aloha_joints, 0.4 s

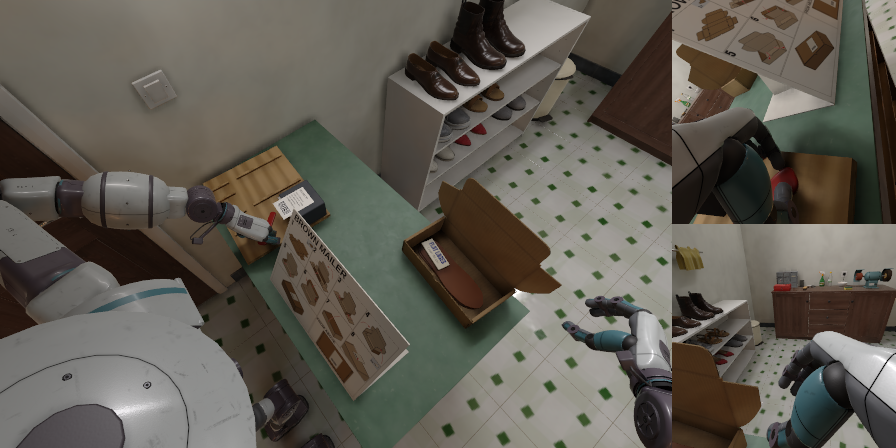R joints 73 59 -35 110 66 -57 55, 777 -251 1029, 12 56 -82, 99 -9 8, 50, tips 21 23 153, 30 93 154, 6 93 154. L joints 100 115 -107 133 95 -23 -54, 366 475 818, 19 12 -97, -62 79 -2, 10, tips 24 -36 132, 27 -76 134, 8 -55 82. Torso joints 422. Base. Camera 306 -97 1735, 26 44 -86, 79 -61 -7
[1.739, 2.013, -1.869, 2.322, 1.666, -0.394, -0.939, 0.08, 0.024, -0.036, 0.132, 0.027, -0.076, 0.134, 0.008, -0.055, 0.082, 1.270, 1.030, -0.617, 1.924, 1.143, -0.992, 0.952, 0.42, 0.021, 0.023, 0.153, 0.030, 0.093, 0.154, 0.006, 0.093, 0.154, 0.422, 0.000, 0.000, 0.000]

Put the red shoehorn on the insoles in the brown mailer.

[1.733, 2.017, -1.872, 2.330, 1.651, -0.388, -0.928, 0.07, 0.025, -0.035, 0.132, 0.027, -0.075, 0.134, 0.008, -0.054, 0.084, 1.270, 1.030, -0.617, 1.924, 1.143, -0.992, 0.952, 0.42, 0.021, 0.023, 0.153, 0.030, 0.093, 0.154, 0.006, 0.093, 0.154, 0.422, 0.000, 0.000, 0.000]
